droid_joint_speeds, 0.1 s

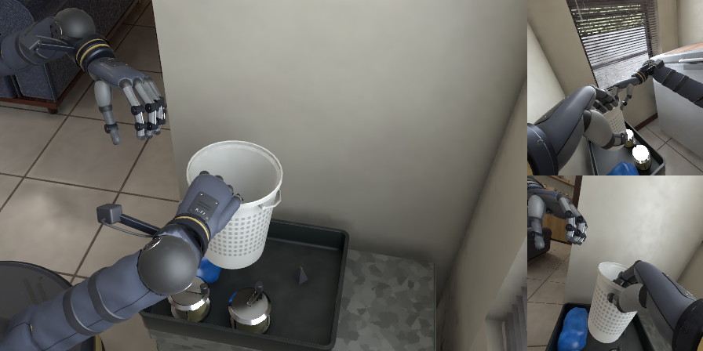R joints 2 13 32 116 74 -86 -29, 462 -275 728, 25 56 -79, 80 34 50, 0, tips 17 40 124, 20 56 126, 3 49 125, -12 48 121, -28 63 109. L joints 38 17 -48 113 68 -52 4, 411 -133 793, -17 -61 -77, -44 75 -49, 54, tips 15 -12 124, 21 -81 125, 4 -81 125, -12 -82 122, -27 -84 109. Torso joints 485. Camera 196 -860 1408, 39 60 -70, 84 -55 0

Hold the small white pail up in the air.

[-0.55, 0.10, -0.08, 0.47, 0.35, 0.17, 0.01, 1.00, -0.012, -0.002, 0.001, 0.000, 0.000, 0.000, 0.000, 0.000, 0.000, 0.000, 0.000, 0.000, 0.000, 0.000, 0.000, 0.12, -0.09, -0.04, -0.10, 0.05, -0.03, -0.11, 0.44, 0.000, 0.000, 0.000, 0.000, 0.000, 0.000, 0.000, 0.000, 0.000, 0.000, 0.000, 0.000, 0.000, 0.000, 0.000, -0.001]
